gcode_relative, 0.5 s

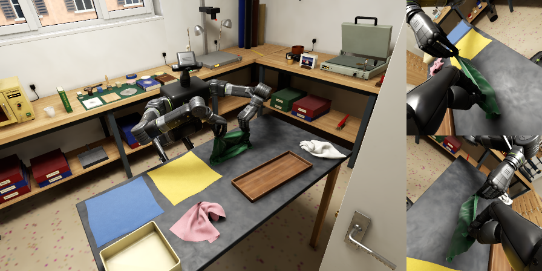R 495 -103 154, 0 0 -100, 13 99 -1, 0, tips 14 44 124, 21 47 125, 5 53 127, -13 47 122, -28 49 109. L 508 70 123, 0 0 -100, 12 99 0, 0, tips 14 -41 124, 21 -51 126, 2 -48 125, -13 -47 122, -28 -49 109. Base. Camera 1319 -738 823, -70 46 -54, 59 80 -8

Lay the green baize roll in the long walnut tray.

T1 G91 G1 X33.2 Y-1.1 Z-10.3
T2 G91 G1 X20.7 Y-0.5 Z-5.6
